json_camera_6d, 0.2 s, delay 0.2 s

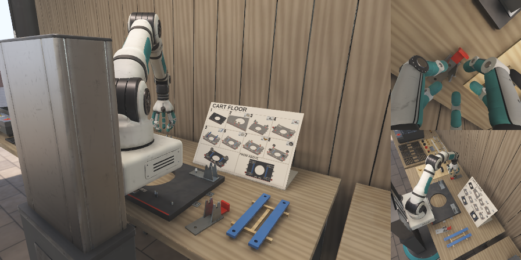R -166 -12 1300, -1 96 27, -68 -20 71, 53, tips 0 -35 147, 32 -10 147, 20 28 147, -20 28 147, -33 -10 146. Base. Camera 464, 1 -96 -28
{"arm": {"position": [-0.166, -0.012, 1.300], "rotation": [-0.734, 0.178, -0.655, -0.679, -0.202, 0.706], "gripper": 0.053, "thumb": [0.000, -0.035, 0.147], "index": [0.032, -0.010, 0.147], "middle": [0.020, 0.028, 0.147], "ring": [-0.020, 0.028, 0.147], "little": [-0.033, -0.010, 0.146]}, "base": [0.000, 0.000, 0.000]}

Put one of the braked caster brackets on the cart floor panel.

{"arm": {"position": [-0.153, 0.003, 1.328], "rotation": [-0.594, 0.220, -0.774, -0.805, -0.168, 0.570], "gripper": 0.054, "thumb": [0.000, -0.035, 0.146], "index": [0.033, -0.011, 0.147], "middle": [0.020, 0.028, 0.146], "ring": [-0.020, 0.028, 0.147], "little": [-0.033, -0.011, 0.146]}, "base": [0.000, 0.000, 0.000]}
